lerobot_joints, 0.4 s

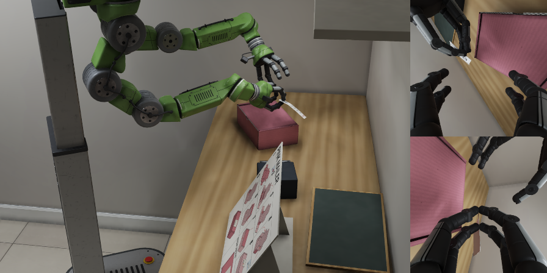R joints -4 -28 63 64 42 -49 -12, 636 -76 1035, 80 39 -46, 47 6 88, 0, tips 18 -6 146, 18 7 146, -18 7 146, -18 -6 146. L joints -1 18 54 27 73 -99 -47, 669 17 1058, 23 -68 -70, -9 70 -71, 110, tips 18 63 147, 18 -63 147, -18 -62 146, -18 62 146. Torso joints 816. Base. Camera -163 -1822 1931, 25 84 -48, 95 -30 -3
{"right_j1.pos": -3.9, "right_j2.pos": -28.2, "right_j3.pos": 63.2, "right_j4.pos": 64.4, "right_j5.pos": 42.3, "right_j6.pos": -49.1, "right_j7.pos": -11.6, "right_grip.pos": 0, "right_thumb_x.pos": 18.4, "right_thumb_y.pos": -5.7, "right_thumb_z.pos": 146.1, "right_index_x.pos": 18.4, "right_index_y.pos": 7.2, "right_index_z.pos": 146.4, "right_middle_x.pos": -18.4, "right_middle_y.pos": 7.3, "right_middle_z.pos": 146.3, "right_ring_x.pos": -18.4, "right_ring_y.pos": -6.1, "right_ring_z.pos": 146.1, "left_j1.pos": -1.1, "left_j2.pos": 17.6, "left_j3.pos": 54.2, "left_j4.pos": 27.0, "left_j5.pos": 73.4, "left_j6.pos": -99.1, "left_j7.pos": -47.5, "left_grip.pos": 87, "left_thumb_x.pos": 18.1, "left_thumb_y.pos": 62.9, "left_thumb_z.pos": 146.5, "left_index_x.pos": 18.4, "left_index_y.pos": -62.8, "left_index_z.pos": 146.6, "left_middle_x.pos": -18.4, "left_middle_y.pos": -62.1, "left_middle_z.pos": 146.4, "left_ring_x.pos": -18.4, "left_ring_y.pos": 62.3, "left_ring_z.pos": 146.3, "t1.pos": 815.8, "forward.pos": 0.0, "left.pos": 0.0, "turn_left.pos": 0.0}

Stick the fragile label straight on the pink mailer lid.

{"right_j1.pos": 1.2, "right_j2.pos": -20.6, "right_j3.pos": 51.1, "right_j4.pos": 64.3, "right_j5.pos": 78.1, "right_j6.pos": -59.2, "right_j7.pos": -43.6, "right_grip.pos": 0, "right_thumb_x.pos": 18.4, "right_thumb_y.pos": -3.1, "right_thumb_z.pos": 145.1, "right_index_x.pos": 18.4, "right_index_y.pos": 2.8, "right_index_z.pos": 144.7, "right_middle_x.pos": -18.4, "right_middle_y.pos": 3.5, "right_middle_z.pos": 145.0, "right_ring_x.pos": -18.4, "right_ring_y.pos": -1.4, "right_ring_z.pos": 144.1, "left_j1.pos": -1.1, "left_j2.pos": 17.6, "left_j3.pos": 54.3, "left_j4.pos": 27.0, "left_j5.pos": 73.4, "left_j6.pos": -99.1, "left_j7.pos": -47.5, "left_grip.pos": 87, "left_thumb_x.pos": 18.1, "left_thumb_y.pos": 62.7, "left_thumb_z.pos": 146.1, "left_index_x.pos": 18.4, "left_index_y.pos": -62.5, "left_index_z.pos": 146.1, "left_middle_x.pos": -18.4, "left_middle_y.pos": -62.4, "left_middle_z.pos": 146.0, "left_ring_x.pos": -18.4, "left_ring_y.pos": 62.4, "left_ring_z.pos": 146.2, "t1.pos": 815.8, "forward.pos": -0.1, "left.pos": -0.1, "turn_left.pos": 0.0}
